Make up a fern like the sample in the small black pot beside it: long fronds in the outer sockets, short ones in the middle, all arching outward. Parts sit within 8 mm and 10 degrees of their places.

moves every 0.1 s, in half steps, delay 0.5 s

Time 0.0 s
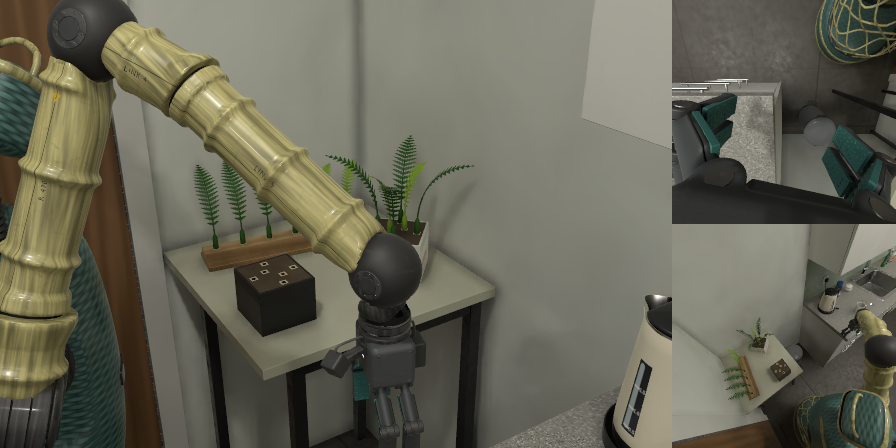C526 R508670449500600500477500597112e419553502

hold
R500498500
R500492500e500494500
R500486500e500486500
R499478502e500478500
R499474502e500472500
R500468500e500466500
R498460499e500462500
R498454499e497458501
R500450500e496456500
R500450500e496458500
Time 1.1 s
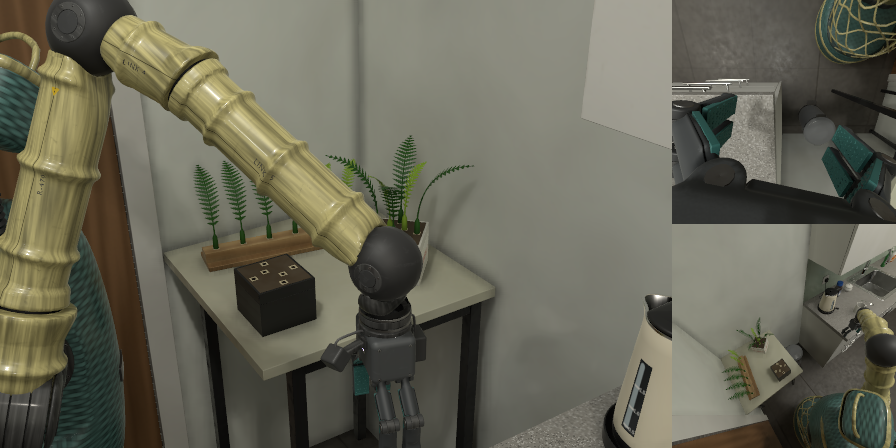C526 R509667449500600500477500597112e418550502

R500456500e498460499
R499462502e500460500
R499462502e502460501
R500460500e502458501
R500456500e500458500
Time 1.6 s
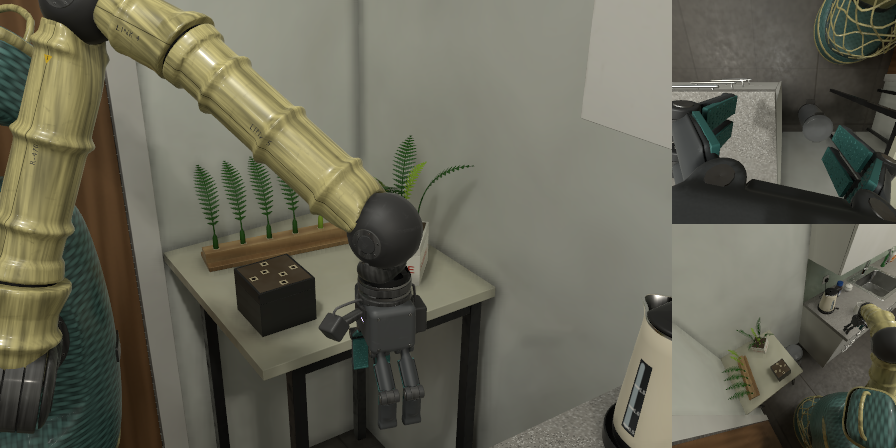C526 R508656449500600500477500597112e418540502

R500458500e500458500
R500458500e500458500
R500458500e498458499
R499458502e498460499
R497460501e500460500
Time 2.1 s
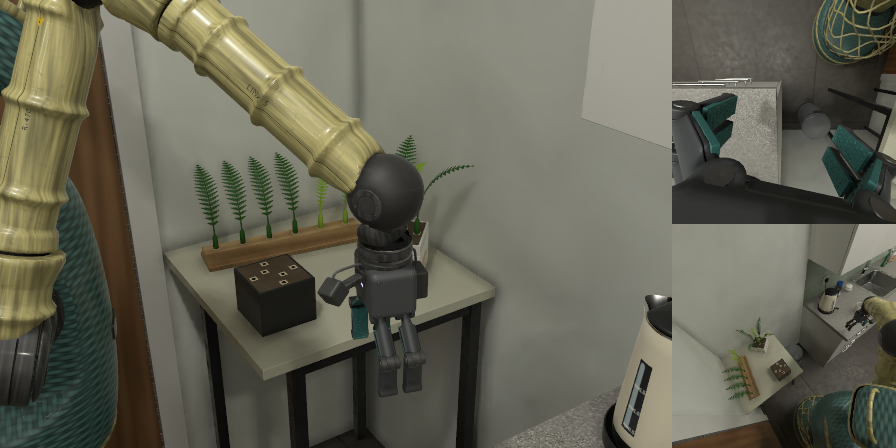C526 R508644449500600500477500597112e418528502

R500462500e502458501
R500458500e500458500
R500458500e500460500
R500460500e500460500
R499462502e500460500
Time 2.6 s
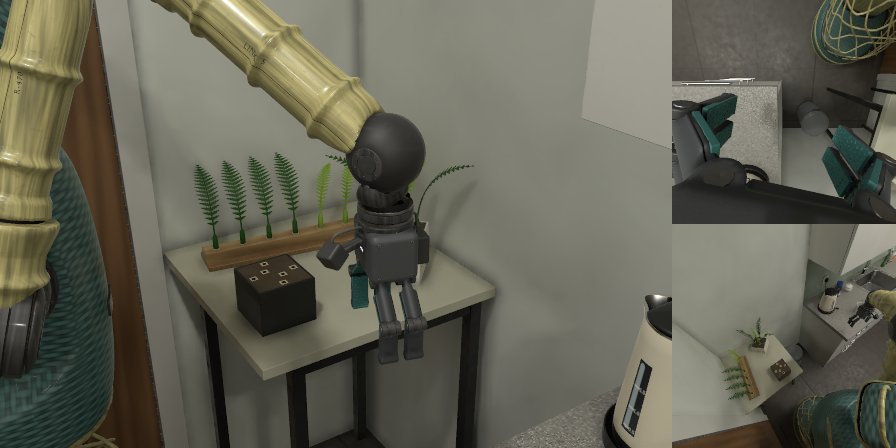C526 R509632449500600500477500597112e418517502

R499462502e500460500
R500458500e500460500
R500458500e500460500
R500460500e500460500
R500460500e500460500
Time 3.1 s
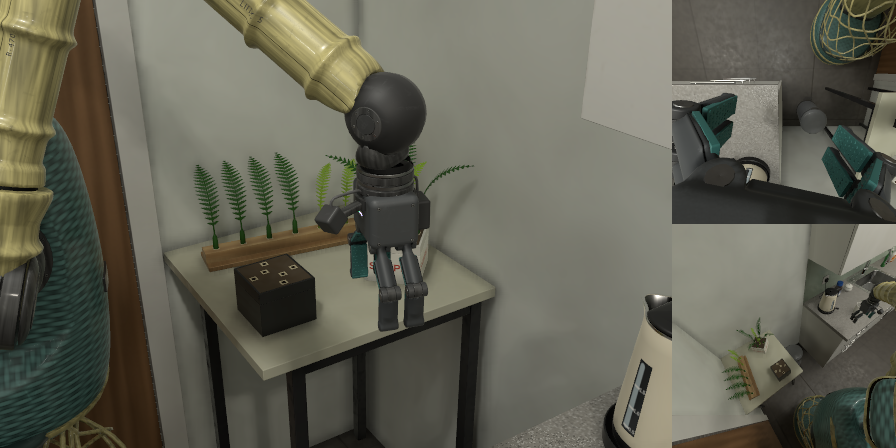C526 R509621449500600500477500597112e418506502

R500460500e500460500
R497458501e498460499
R497460501e500460500
R500460500e502460501
R500460500e502460501
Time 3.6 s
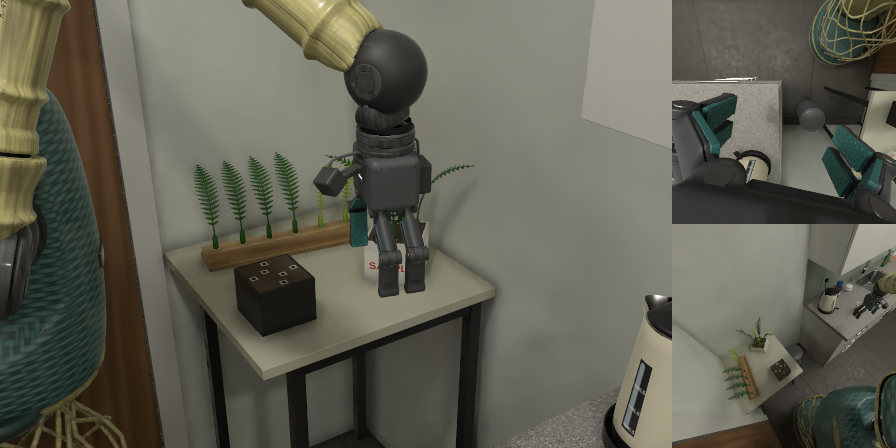C526 R509610449500600500477500597112e418495502

R500458500e500458500
R499458502e500458500
R499458502e500458500
R500458500e500458500
R500458500e500458500
